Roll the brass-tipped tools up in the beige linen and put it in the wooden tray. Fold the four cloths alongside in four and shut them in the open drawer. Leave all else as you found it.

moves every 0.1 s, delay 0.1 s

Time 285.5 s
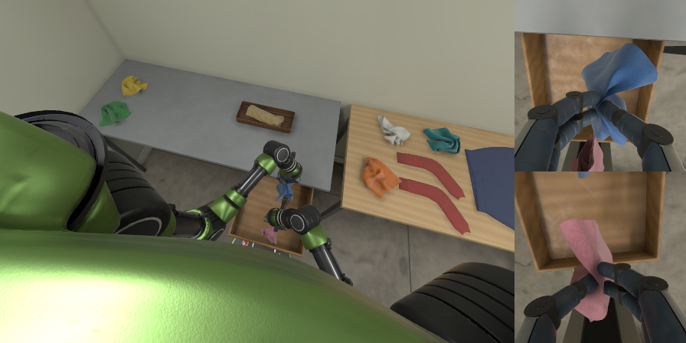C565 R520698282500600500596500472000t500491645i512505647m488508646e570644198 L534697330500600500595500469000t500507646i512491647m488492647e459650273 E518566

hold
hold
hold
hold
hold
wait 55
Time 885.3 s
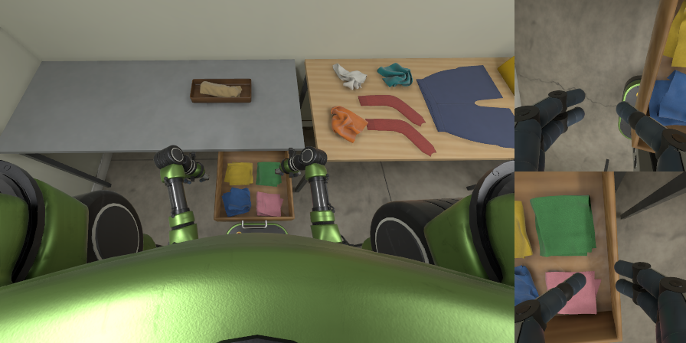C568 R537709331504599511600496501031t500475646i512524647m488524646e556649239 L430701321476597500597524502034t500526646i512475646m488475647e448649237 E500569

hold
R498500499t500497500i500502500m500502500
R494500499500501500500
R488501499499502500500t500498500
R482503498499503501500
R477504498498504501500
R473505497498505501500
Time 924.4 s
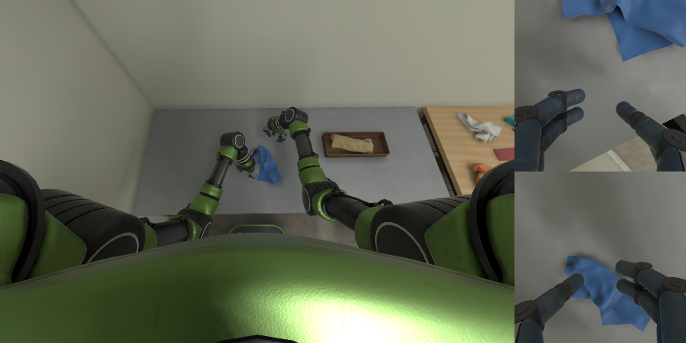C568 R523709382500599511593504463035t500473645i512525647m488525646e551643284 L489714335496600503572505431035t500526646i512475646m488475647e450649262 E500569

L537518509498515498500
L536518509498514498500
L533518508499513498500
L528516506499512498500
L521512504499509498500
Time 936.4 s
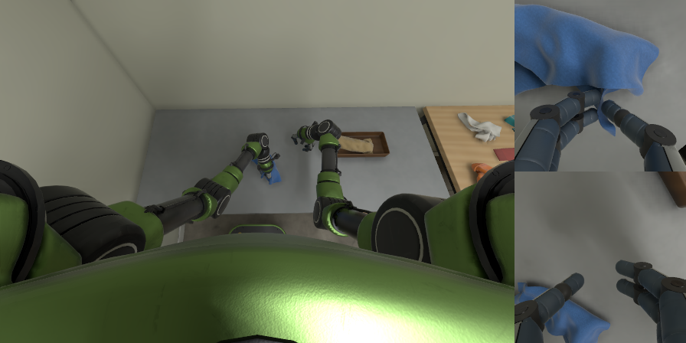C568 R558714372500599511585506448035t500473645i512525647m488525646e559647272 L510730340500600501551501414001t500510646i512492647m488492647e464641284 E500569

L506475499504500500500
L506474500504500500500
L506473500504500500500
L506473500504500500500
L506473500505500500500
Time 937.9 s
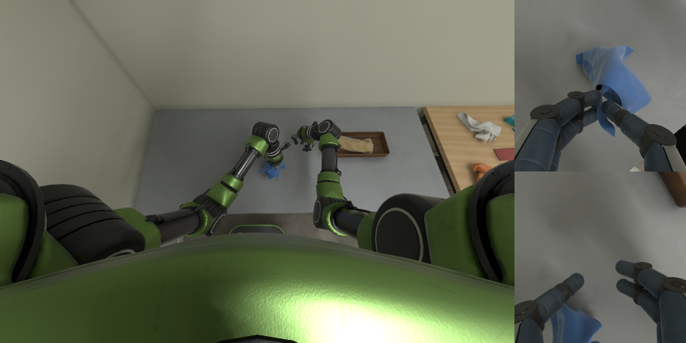C568 R558714372500599511585506448035t500473645i512525647m488525646e559647272 L517698343500597524553521418000t500510646i512492647m488492647e460646272 E500569

L501483502505499500500
L500488501
L500493500
hold
hold
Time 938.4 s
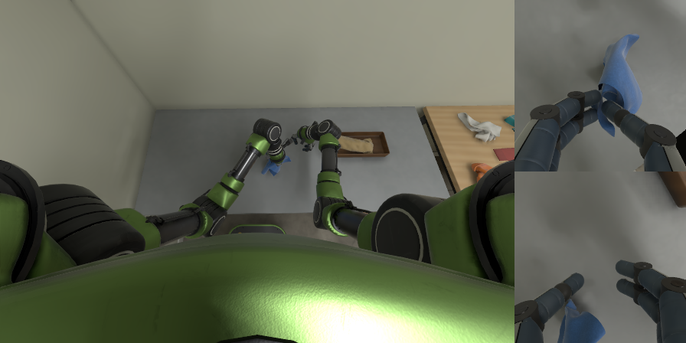C568 R558714372500599511585506448035t500473645i512525647m488525646e559647272 L518692344499595530554526420000t500510646i512492647m488492647e460646271 E500569

hold
hold
hold
hold
hold
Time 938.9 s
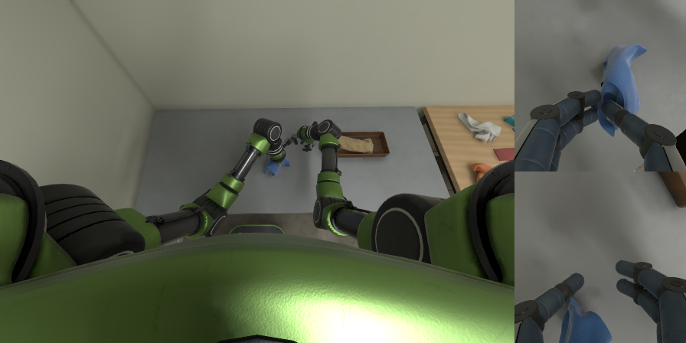C568 R558714372500599511585506448035t500473645i512525647m488525646e559647272 L518691344499595530554526420001t500510646i512492647m488492647e460646271 E500569

hold
hold
hold
hold
hold
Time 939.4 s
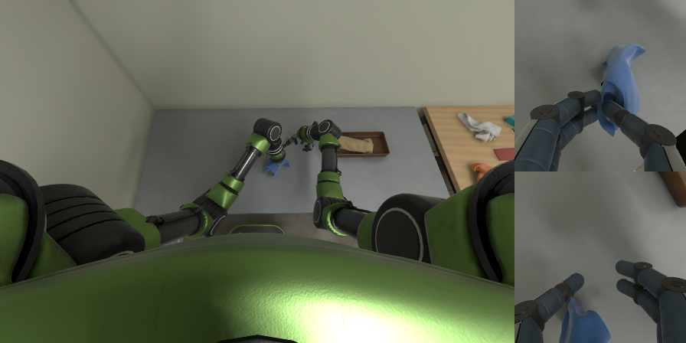C568 R558714372500599511585506448035t500473645i512525647m488525646e559647272 L518691344499595530554526420001t500510646i512492647m488492647e460646271 E500569

hold
hold
hold
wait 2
R499499499 L496500499
R498499499 L493500499
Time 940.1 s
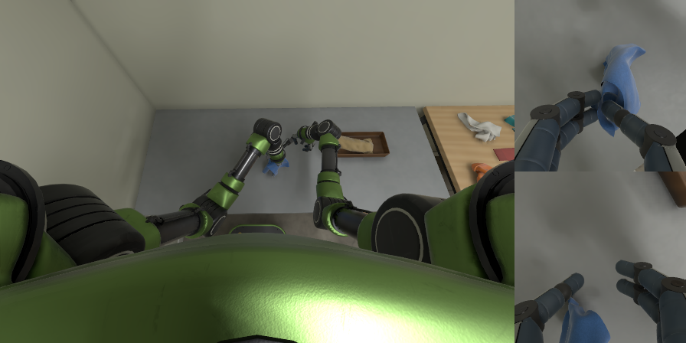C568 R558714372500599511585506448035t500473645i512525647m488525646e559647272 L518691344499595530554526420001t500510646i512492647m488492647e460646271 E500569

R497499499 L487501499499500500500
R496499499 L481502500498501500500
R495499499 L475504500
R494499499500501500500 L471506500497501500500
R494499499 L469508500497502500500
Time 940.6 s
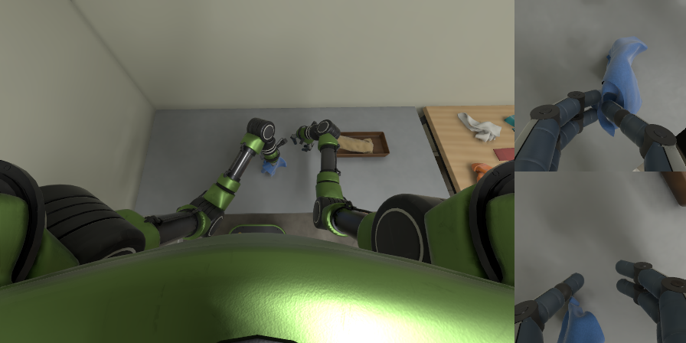C568 R557714372500599511585506448035t500473645i512525647m488525646e559647272 L512693345500596529553525419001t500510646i512492647m488492647e458647270 E500569

R494499499 L469510500497502500500
R494499499500501500500 L470511500497502501500
R493499499 L471513500497502501500
R493499499 L472515500496502501500
R494499499 L473518500496502501500
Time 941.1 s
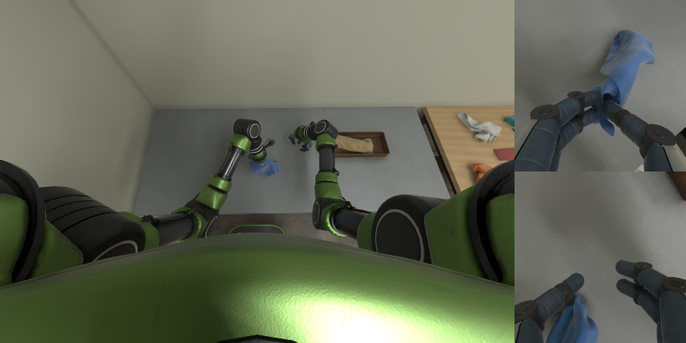C568 R554714372500599510585506447035t500473645i512525647m488525646e558647272 L499697345500597524550521416001t500510646i512492647m488492647e454647268 E500569

R494499499500501500500 L475520501496503501500
R494499499 L477521501497503501500
R494499499 L478522501497503501500
R494499499 L479523500497502500500
R494499499 L479524500497502500500
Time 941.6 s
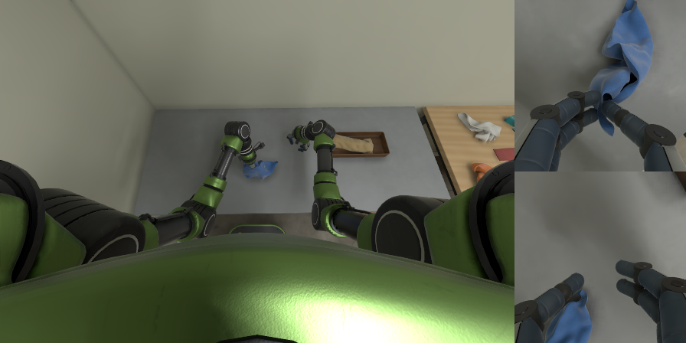C568 R552714372500599510584506446035t500473645i512525647m488525646e558647272 L489706346500598519547517413001t500510646i512492647m488492647e452648269 E500569

R494499499500501500500 L479524500497503500500
R494499499 L479523500497503501500
R494499499 L478523500497503501500
R495499499 L478523500498503501500
R495500498 L478523500498503501500
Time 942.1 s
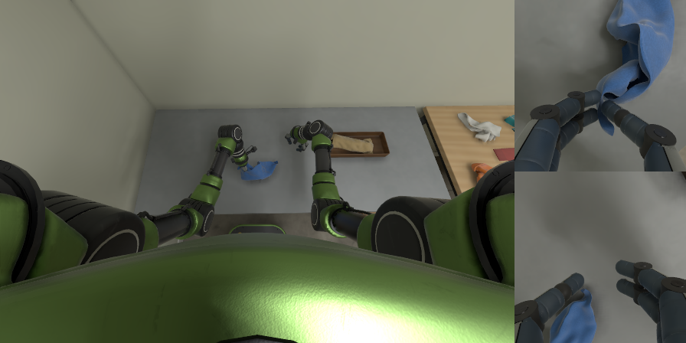C568 R549714372500600510583506445035t500473645i512525647m488525646e557647271 L480718346500599514543512410000t500510646i512492647m488492647e451647271 E500569

R494500498500501500500 L479523500498503501500
R494499499 L479523500498503500500
R494499499 L479523499498503500500
R494499499 L479523499498504500500
R494499499 L481521499498503501500
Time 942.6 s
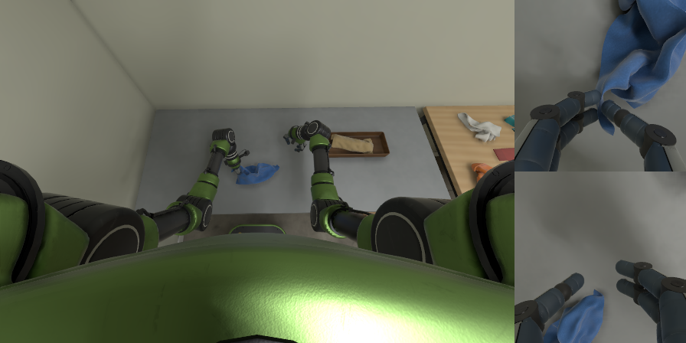C568 R547714372500600510583505445035t500473645i512525647m488525646e557647271 L471728346501599511538510408000t500510646i512492647m488492647e450646275 E500569

R495499499500501500500 L483519500499503501500
L487514499499502501500
R498499499 L491510499
L496505499500501500500
L498502499
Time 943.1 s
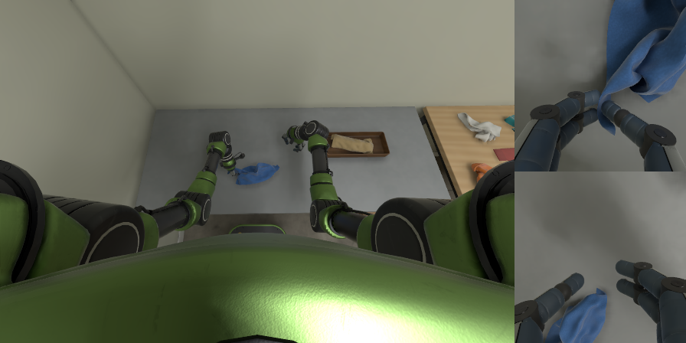C568 R546714372500600510583505444035t500473645i512525647m488525646e556647271 L466734346500600509536509407000t500510646i512492647m488492647e449645278 E500569

hold
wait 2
R499500498500498500500t500498500i500503500m500503500
R499500497500496500500
R498500495500491499500t500498500
R497500494500487499500
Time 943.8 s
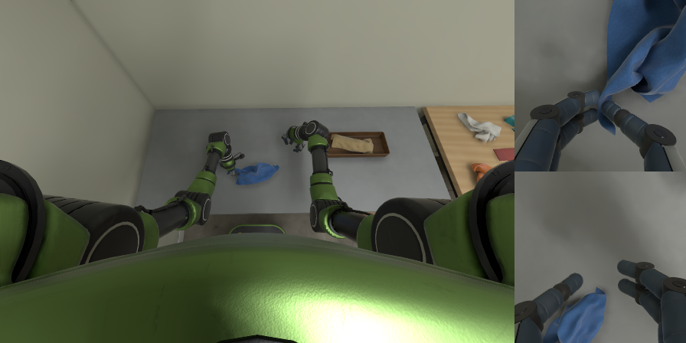C568 R546714372500600510584505446038t500472645i512527647m488527647e556647271 L466734346500600509535509407000t500510646i512492647m488492647e449645278 E500569

R496501492499482498500
R496502491498480498500
R495503490498478497500
R495503489498477497500
R494503489498477497500
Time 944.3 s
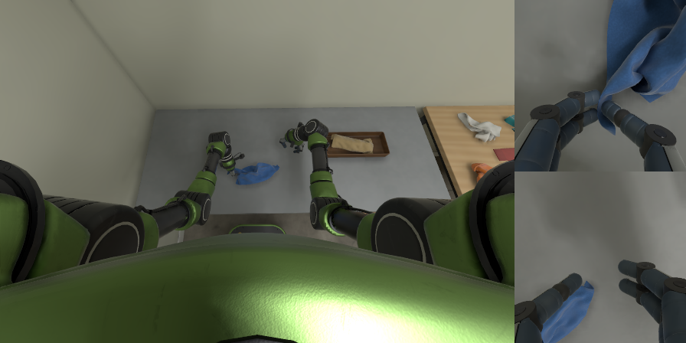C568 R544715368501600508595502470040t500471645i512528647m488528647e557647273 L466734346500600509535509407000t500510646i512492647m488492647e449645278 E500569

R494504490498477497500 L500499499
R493504490498477497500
R493504490498477498500
R493505490498477498500
R493505490498477497500
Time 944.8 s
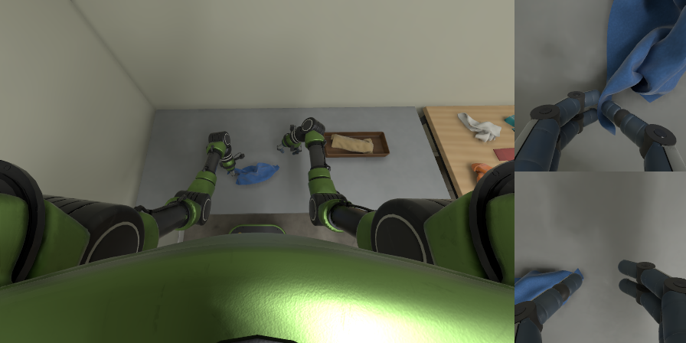C568 R541717364503600506600497507040t500471645i512528647m488528647e556646276 L466734346500600509535509407000t500510646i512492647m488492647e449645278 E500569

R493505491498477497500
R492505491499477497500
R492505491498477497500
R492506490498477497500
R492506491498478497500
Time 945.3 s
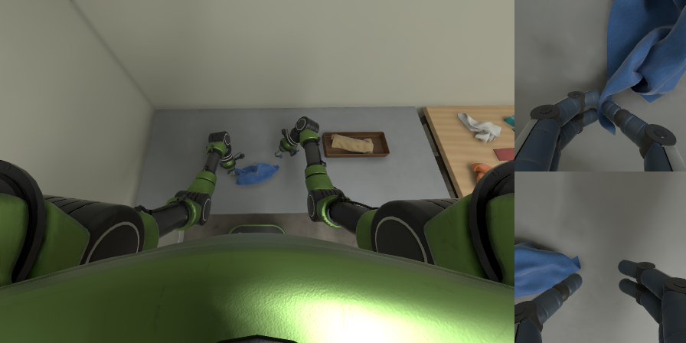C568 R538719361505600505593493537040t500471645i512528647m488528647e555645279 L466734346500600509535509407000t500510646i512492647m488492647e449645278 E500569

R491506491498478498500
R491506491499477499500
R490506490499477499500
R490506490499477500500
R489505490499477500500
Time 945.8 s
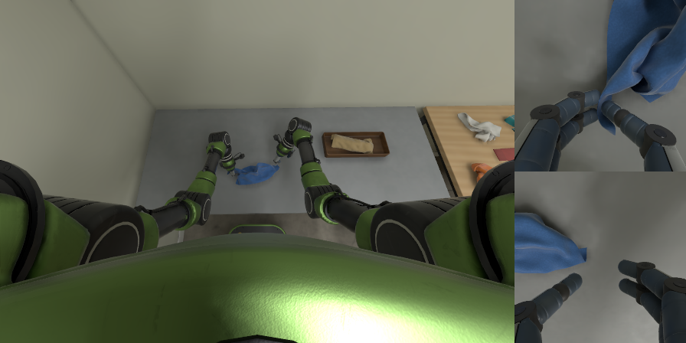C568 R535722357506600505576492565040t500471645i512528647m488528647e553644282 L466734346500600509535509407000t500510646i512492647m488492647e449645278 E500569

R488506490499477501500
R487506490499477500500
R486507490499477500500
R487508491499477500500
R487510491499477501500
